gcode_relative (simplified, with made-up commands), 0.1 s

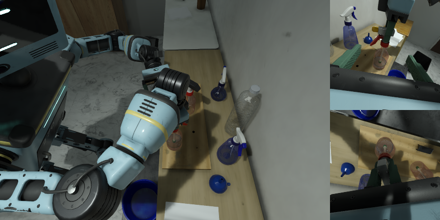R 569 -9 189, 1 2 -100, -46 89 1, 16. L 530 107 212, 34 -91 -26, -94 -35 0, 104. Base. Camera 572 -330 720, -6 58 -81, 100 3 -5

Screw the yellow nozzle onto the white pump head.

T1 G91 G1 X-0.3 Y0.3 Z0.0 A0.0 B0.0 C0.0 S0.5
